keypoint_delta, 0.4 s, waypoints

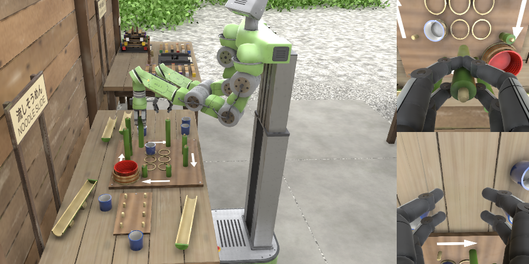R -195 955 2089, 0 100 0, 100 0 8, 51, tips 19 -33 147, 18 34 146, -18 34 146, -18 -34 147. L -269 839 1661, 0 100 -1, 6 -1 -100, 0, tips 20 5 145, 18 -5 146, -18 -4 144, -18 5 145. Base. Camera 1086, 1 47 88, 100 -3 0

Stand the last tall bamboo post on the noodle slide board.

R500500500496500500505500500i500501500m500500500r500500500 L504522650501501502500501502t499473482i500541468m500536473r500463472 B500500500
